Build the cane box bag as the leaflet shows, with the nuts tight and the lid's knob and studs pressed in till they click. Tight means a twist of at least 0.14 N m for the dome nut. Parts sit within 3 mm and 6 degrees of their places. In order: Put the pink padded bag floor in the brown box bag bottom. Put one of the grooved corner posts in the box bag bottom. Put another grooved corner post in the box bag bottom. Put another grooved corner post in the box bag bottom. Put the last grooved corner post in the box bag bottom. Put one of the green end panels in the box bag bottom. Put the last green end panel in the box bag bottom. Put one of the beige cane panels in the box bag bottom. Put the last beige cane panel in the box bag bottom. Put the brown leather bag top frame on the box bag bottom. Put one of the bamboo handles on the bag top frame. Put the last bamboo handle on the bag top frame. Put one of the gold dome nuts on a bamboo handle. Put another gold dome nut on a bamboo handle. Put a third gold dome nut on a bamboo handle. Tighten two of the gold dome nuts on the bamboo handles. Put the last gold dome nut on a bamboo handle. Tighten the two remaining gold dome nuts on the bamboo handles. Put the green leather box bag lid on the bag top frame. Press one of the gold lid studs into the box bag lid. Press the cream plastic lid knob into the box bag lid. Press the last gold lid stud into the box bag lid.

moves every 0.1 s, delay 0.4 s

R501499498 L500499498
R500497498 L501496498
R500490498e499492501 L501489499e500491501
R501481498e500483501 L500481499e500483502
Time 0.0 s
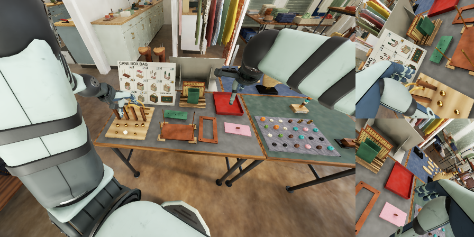C549 R554573350500600500544500590080t513490603i518589604m503590605r489590602e562519262 L443595353501600500455500410081t513510603i518411604m503411605r489410602e456505288 E526549

R501475498e499479501 L500476498e500479501
R500474498e498480501 L501474498e501479499
R500478499e499481502 L501477499e501480500
R501482499e500482502 L500481499e500481503
R501488499e502484502 L500488499e499484506
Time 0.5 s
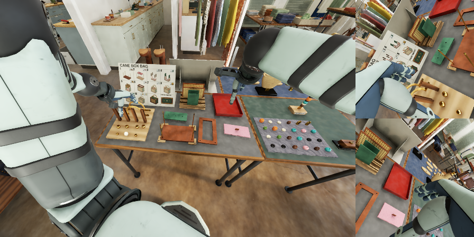C549 R555572350500600500544500590080t513490603i518589604m503590605r489590602e562519262 L443594353501600500455500410081t513510603i518411604m503411605r489410602e456506288 E526549

hold
hold
hold
hold
hold
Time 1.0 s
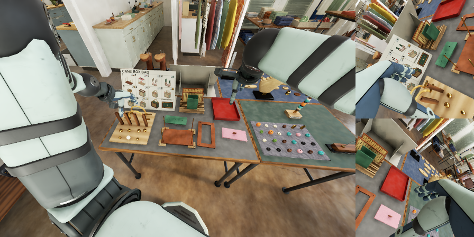C549 R554573350500600500544500590080t513490603i518589604m503590605r489590602e562519262 L443595353501600500455500411081t513510603i518411604m503411605r489410602e456505288 E526549

B501501503
B506503513
R500500499 B513506529
B519510545
B524513557
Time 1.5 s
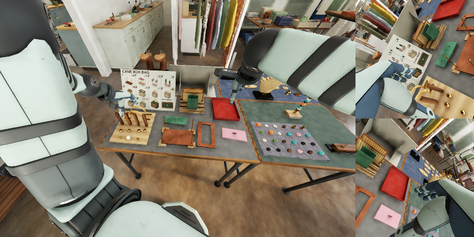C549 R554573350500600500544500590080t513490603i518589604m503590605r489590602e562518262 L443595353501600500455500410081t513510603i518411604m503411605r489410602e456505288 E526549

B527515564
B527516566
B526515563
B522513553
B517510541
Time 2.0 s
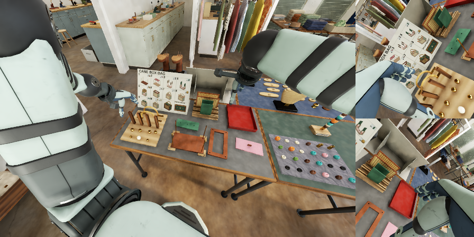C549 R554573351499600500544500590080t513490603i518589604m503590605r489590602e562519259 L443595354500600500455500410081t513510603i518411604m503411605r489410602e457505288 E526549

B510505525
hold
hold
hold
hold
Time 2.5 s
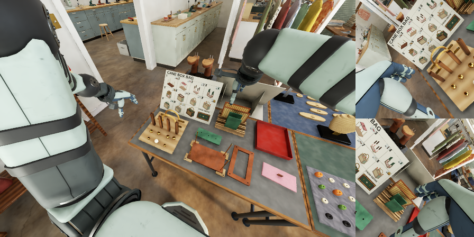C549 R555573350500600500544500590080t513490603i518589604m503590605r489590602e563518259 L443595353501600500455500411081t513510603i518411604m503411605r489410602e457504286 E526549

hold
hold
hold
hold
hold
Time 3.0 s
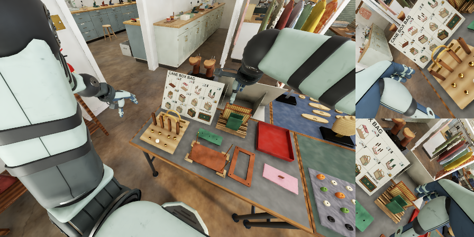C549 R554573350499600500544500590080t513490603i518589604m503590605r489590602e562518263 L443595353501600500455500410081t513510603i518411604m503411605r489410602e455505289 E526549

hold
E496500
E476501
E447503
E421505
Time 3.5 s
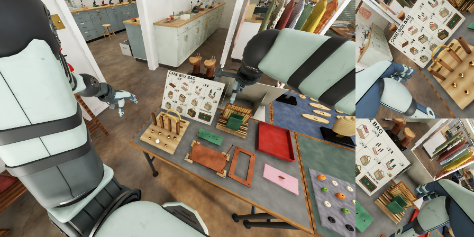C549 R554573350500600500544500590080t513490603i518589604m503590605r489590602e562518262 L443595353501600500455500410081t513510603i518411604m503411605r489410602e456505288 E526549

E410506
E422505
E450503
hold
hold
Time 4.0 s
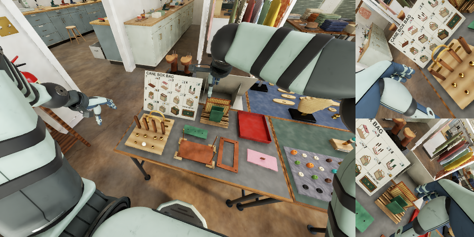C550 R526573360500600500523500597080t513490603i518589604m503590605r489590602e554518276 L417595337501600500477500403081t513510603i518411604m503411605r489410602e445504277 E513550

hold
hold
hold
hold
hold
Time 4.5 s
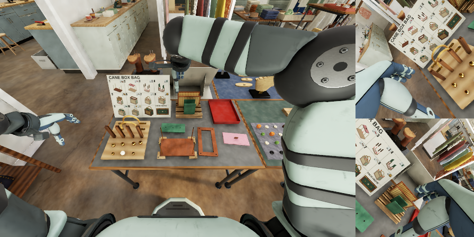C551 R498573363499600500500500600080t513490603i518589604m503590605r489590602e543518287 L396595317501600500500500400081t513510603i518411604m503411605r489410602e437504264 E500550

Lr500502500
Li501500500m501500500r500521501
Li502500500r501546487
Lm502500500r502551465
Lr502535454
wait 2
Lr500500495
hold
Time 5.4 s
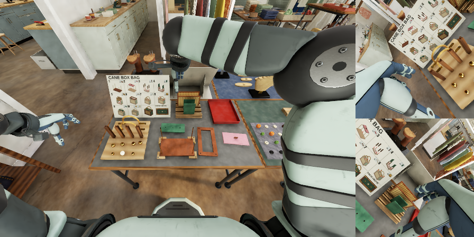C551 R498573363499600500500500600080t513490603i518589604m503590605r489590602e543518288 L396595317501600500500500400081t513510603i519411604m504411605r490453591e436504264 E500550

Rr500498500
Ri501500500m501500500r500479500
Ri502500500r501453487
Rm502500500r502449465
Rr502465454
Rr501489467
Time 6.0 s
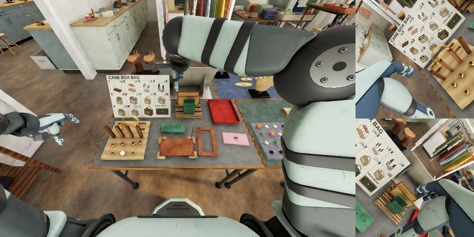C551 R498573363499600500500500600080t513490603i518589604m503590605r489590602e543518288 L396595317501600500500500400081t513511603i520411604m505411605r491466556e436504264 E500550

Rr501498485
Rr500500495
R504502498 L502500501500503500500
R516512497 L507502509502515500500e492508518
R530523496500501500500 L512505516503526500500e485515530
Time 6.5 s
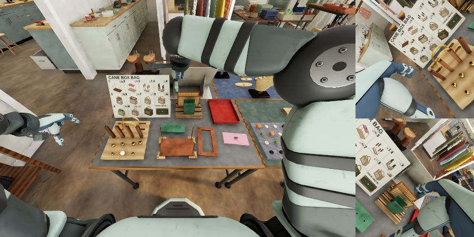C551 R498573363499600500500500600080t513490603i520589604m505590605r491534560e543518288 L396595317501600500500500400081t513511603i520411604m505411605r491466555e436504264 E500550

R541533496 L514507520503531499500e477517525
R547538495500501500500 L515507521503532499500
R549539493500502500500 L514506519503532499500
R547537492 L513506518503532498500
R548538492500501500500 L513506519503532497500e467523513
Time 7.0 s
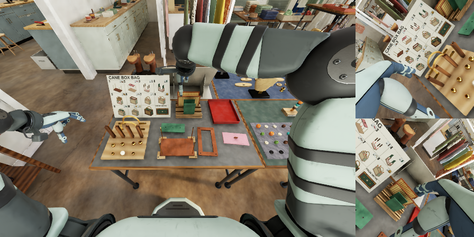C551 R504578363500600500501500600080t513489603i520589604m505590605r491534555e551518289 L398596321501600502479502402081t513511603i520411604m505411605r491466555e433507271 E500550

R548539493499502500500 L513507521503531497500e467526513
R548540493 L514507521502531497500e465531511
R547539494500501500500 L514506520502531497500e464536510
R544535494 L513505519502529497500e466541511
R542532494500501500500 L512505517501527497500e471548515
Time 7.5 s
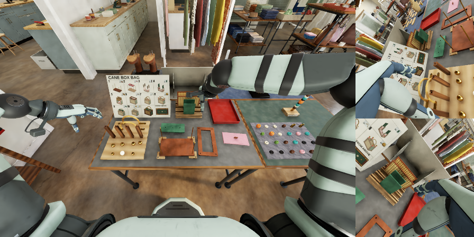C551 R529599360500600501503499600080t513489603i520589604m505590605r491534555e573524290 L406600332506600505426508433081t513511603i520411604m505411605r491466555e417517278 E500550

R537529494500502500500 L511504515500524497500e477552515
R533527495 L508503513501520498500e484547513
R531525495500501500500 L505501508501514499500
R523518496 L504500502501507499500
R511507497
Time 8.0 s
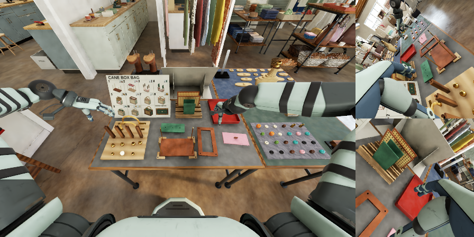C551 R554620357500600500505500600080t513489603i520589604m505590605r491534555e592535288 L413604343514599502402514484081t513511603i520411604m505411605r491466555e399538284 E500550

L502499498500500500500
L501499498
hold
hold
hold
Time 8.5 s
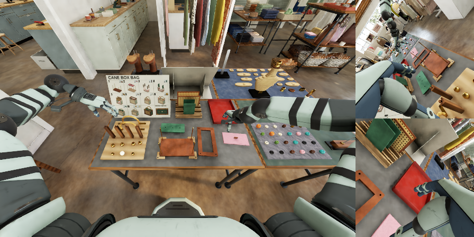C551 R567631355500600500507500600080t513489603i520589604m505590605r491534555e601542285 L414605347517599499402517506081t513511603i520411604m505411605r491466555e394552288 E500550

L502498497
hold
hold
R501499499
hold
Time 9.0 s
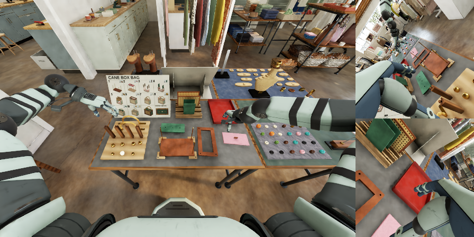C551 R567631355500600500507500600080t513489603i520589604m505590605r491534555e601542285 L415605347516599499402516506081t513511603i520411604m505411605r491466555e395552288 E500550

hold
Le500498499
Le500494497
Le500492496
L501500498
L502501501500504500500
R502501499 L503502504500507499500e501512507
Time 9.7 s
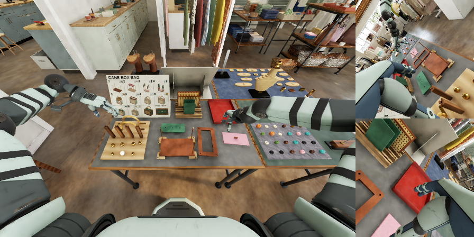C551 R567631355500600500507500600080t513489603i520589604m505590605r491534555e601542285 L415605347516599499402517506081t513511603i520411604m505411605r491466555e395550287 E500550

R518515498500501500500 L501502503500505499500
R537531495
R547538493500501500500e523529489
R548538493501501500500t500501500i500496501m500499500e521529488
R541533494501501500500t500504501i500492501m500495500e515524491 L502499498
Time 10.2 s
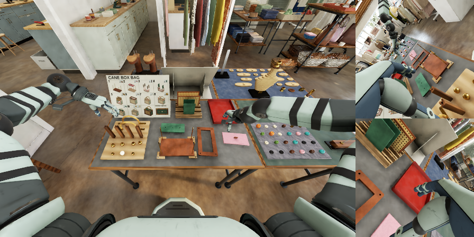C551 R567631355500600500507500600080t513489603i520589604m505590605r491534555e601542285 L416605348517598498402517511081t513511603i520411604m505411605r491466555e395550288 E500550

R530524496500501500500t500508501i500490501m500492500e509518495
R516513498t500510501i500489500m500489500e504510498
R505504498t500511500i500490500m500489500e500503501
Rt500511500i500489500m500489500
Rt500511500i500489500m500489500
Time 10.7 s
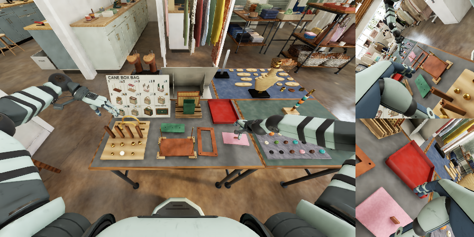C551 R589650353500600500510500600080t513491604i520585605m505588605r491534555e611556279 L415605349517598498402517513081t513511603i520411604m505411605r491466555e394551288 E500550

R500499499t500512500i500489500m500489500
Rt500512500m500488500
Rt500510500i500495500m500493500
Rt500503500i500496500m500495500
Rt500503500m500497500
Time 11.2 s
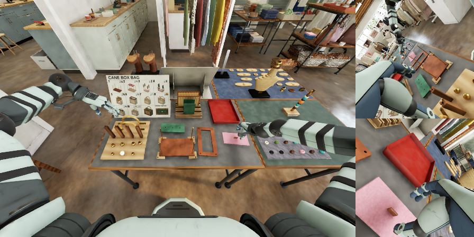C551 R594653352500600500510500599051t513506604i520568606m505572605r491534555e613558278 L416605349517598498402518513081t513511603i520411604m505411605r491466555e395551288 E500550

R499499499
Rt501511497i500494498m500494498r500500498
Rt500501500i501500500m500499500r501500500
Ri500501500r500500501
Rt499496501i500503501r500500501
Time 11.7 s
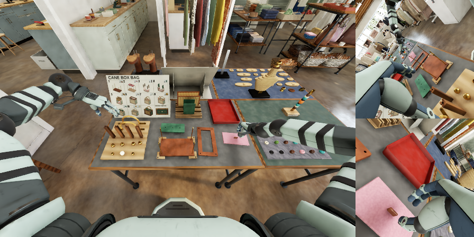C551 R594653353500600500510500599029t513518605i520559605m505560605r491534555e613558278 L416605349517598498402518513081t513511603i520411604m505411605r491466555e395551288 E500550

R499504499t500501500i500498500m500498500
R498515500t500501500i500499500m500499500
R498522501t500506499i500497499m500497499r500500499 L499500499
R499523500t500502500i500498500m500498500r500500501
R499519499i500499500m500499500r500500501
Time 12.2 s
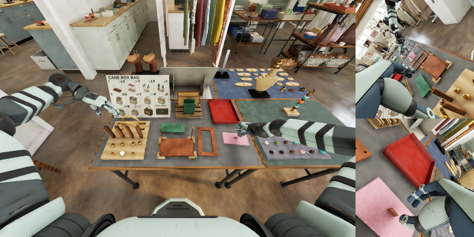C551 R594653353500600500510500599025t513520604i520558605m505558605r492534556e613558278 L416605349517598498402518513081t513511603i520411604m505411605r491466555e395551288 E500550

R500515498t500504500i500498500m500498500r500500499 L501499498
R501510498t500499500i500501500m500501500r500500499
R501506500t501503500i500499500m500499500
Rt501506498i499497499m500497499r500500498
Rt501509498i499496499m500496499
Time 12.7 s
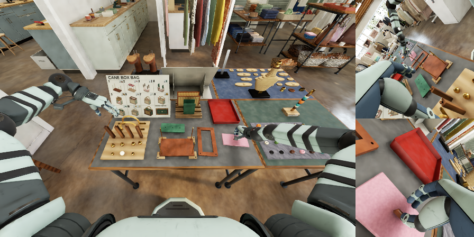C551 R593663353500600500510500599019t513523604i520555605m505555605r492534556e610563283 L415606349517598498402518513081t513511603i520411604m505411605r491466555e395551288 E500550

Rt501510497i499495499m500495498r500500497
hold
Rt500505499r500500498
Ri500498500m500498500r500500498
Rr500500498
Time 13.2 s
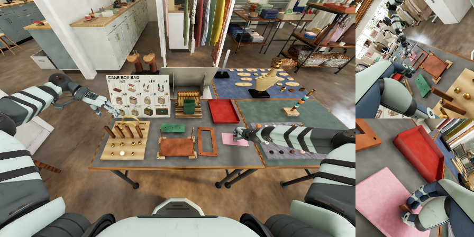C551 R593666353500600500510500599012t513527603i519552604m505553604r492534554e609565285 L415606349517598498402518513081t513511603i520411604m505411605r491466555e395551288 E500550

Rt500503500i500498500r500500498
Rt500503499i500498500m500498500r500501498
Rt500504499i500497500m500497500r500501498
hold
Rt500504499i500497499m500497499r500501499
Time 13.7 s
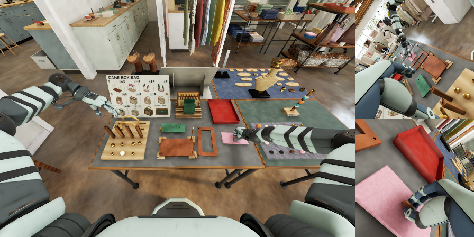C551 R593666353500600500510500599002t514534602i519549604m505549603r492534550e610565285 L415606349517598498402518513081t513511603i520411604m505411605r491466555e395551288 E500550

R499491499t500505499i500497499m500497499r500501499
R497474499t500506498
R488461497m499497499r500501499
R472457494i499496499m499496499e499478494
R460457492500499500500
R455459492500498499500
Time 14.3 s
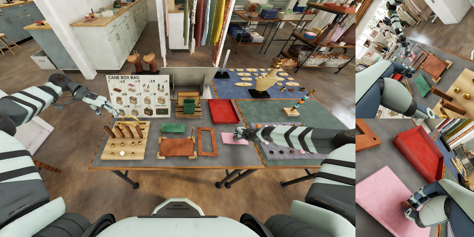C551 R593665353500600500510500599001t514534603i519547604m506548604r492535548e610564284 L415606349517598498402518513081t513511603i520411604m505411605r491466555e395551288 E500550

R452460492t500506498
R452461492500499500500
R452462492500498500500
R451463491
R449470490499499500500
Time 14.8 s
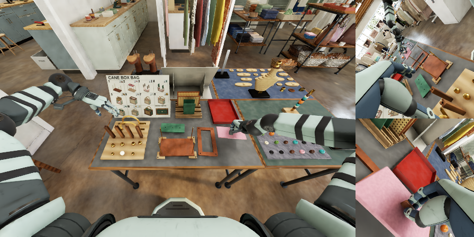C551 R577643350500600501508499600000t514534603i519547605m505547604r492536547e608551282 L415605349517598498402518513081t513511603i520411604m505411605r491466555e394551288 E500550

R444483490499498500500e457481519
R441493490500498500500e451489522
R439498490500498500500
R439500489500498500500 L501499498
R440500489500498501500
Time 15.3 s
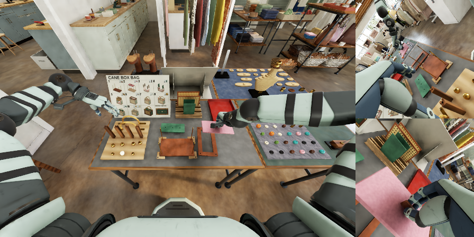C551 R550623346501600500506500600000t514534603i519547605m505547604r492536547e591534288 L415606349517598498402518513081t513511603i520411604m505411605r491466555e395551288 E500550

R442502489500498501500
R444506490500498500500
R455519492500498500500e454518511
R476541495e469532518
R494556498
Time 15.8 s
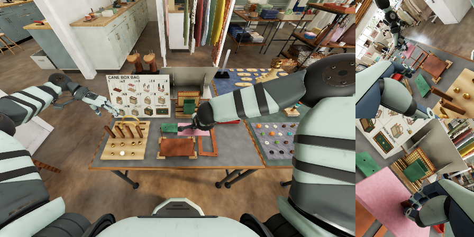C551 R516622340501600500502500600000t514534603i519547605m505547604r492536547e562528297 L415605349518598498402518513081t513511603i520411604m505411605r491466555e395551288 E500550

R502561499
R503555499
R501545499
R500530498
R501513498
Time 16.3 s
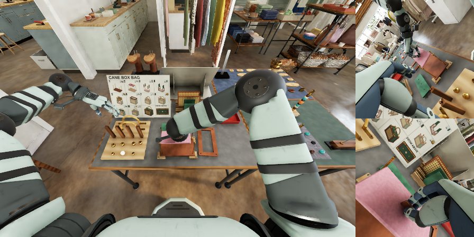C551 R497639338501600499500501600000t514534603i519547605m505547604r492536547e540541304 L416606349518598498402518513081t513511603i520411604m505411605r491466555e396551288 E500550

hold
hold
hold
hold
hold
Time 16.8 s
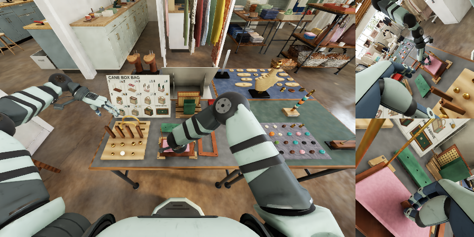C551 R497660337501600500499500600000t514534603i519547605m505547604r492536547e535556308 L416606349518598498402518513081t513511603i520411604m505411605r491466555e395551288 E500550

hold
hold
R502499499m500496498
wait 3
R502501499503500500500
R503503498505500500500
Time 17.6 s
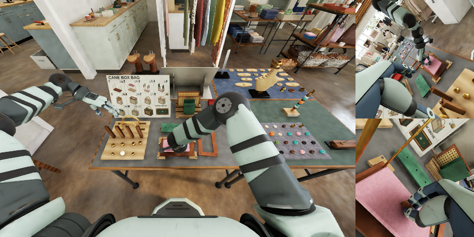C551 R498660337501600500500500600000t514534603i519547605m505547604r492536547e535556309 L416606349518598498402518513081t513511603i520411604m505411605r491466555e395551288 E500550

R503503497506500501500
R503503497507500501500
R503504497506499500500
R502504498504499500500
R501505499e502509502
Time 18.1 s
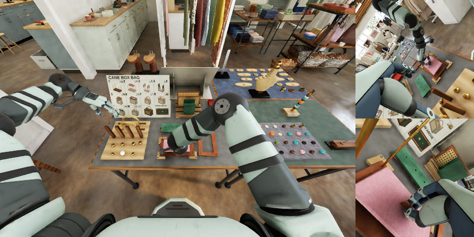C551 R498661337501600503500497600000t514534603i519547605m505546604r492536547e534557309 L416606349517598498402518513081t513511603i520411604m505411605r491466555e395551288 E500550

R501505499e507512504
R502503499e506508503
Re501503501
R501500499
hold
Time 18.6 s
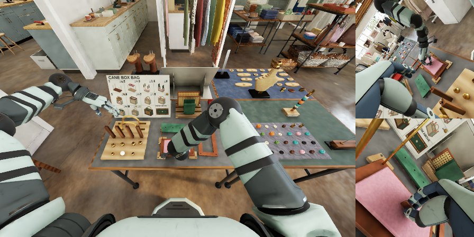C551 R499663337500599512499488599000t514534603i519547605m505546604r492536547e532561309 L416606349518598498402518513081t513511603i520411604m505411605r491466555e395551288 E500550

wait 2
Rt500503499i500498499m500498499
Rt499500500i500499500m500499500
Rt500499500i500501500m500501500
Rt500499500m500501500
Rt500499500i500501500m500502500
Rt500498500i500502500
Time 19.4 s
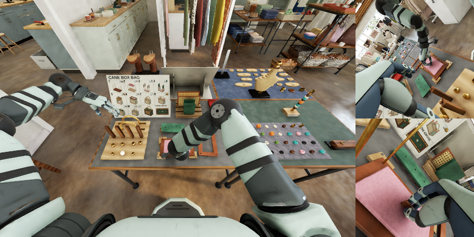C551 R499664337500599512499488599001t514533603i519548605m505547604r492536547e533563310 L416606349518598498402518513081t513511603i520411604m505411605r491466555e395551288 E500550

Rt500496500i500503500m500503500
Rt500495500
hold
Rt500496501
hold
Rt500496501
hold
Rt499497501
hold
Rt499497502
hold
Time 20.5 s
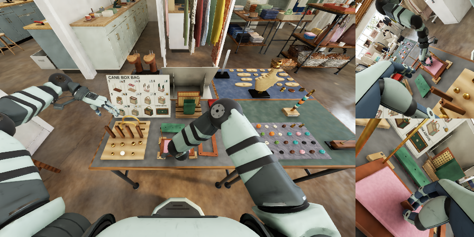C551 R499664337500599512499488599009t514530602i519551605m505551604r492536547e533563309 L416606349517598498402518513081t513511603i520411604m505411605r491466555e395551288 E500550

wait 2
R501482499 L512507501501499502500
R501462499 L523516503501497504500
R502447500t500499500i500501500m500501500r500499503 L532523504501496506500
R502440499500501500500t500499500i500502501m500503501r500498505 L536527504501495507500
R502437499t500495500i501506500m500506501r500498506 L537529505501494508500
R506440500500498500500t500492500i501509500m500509501r500499505e529459484 L535528505501494508500t500498501i500504501m500502500
R524455503500487500500r500499504e559470488 L529523504500495506500t500495501i500508501m500505500
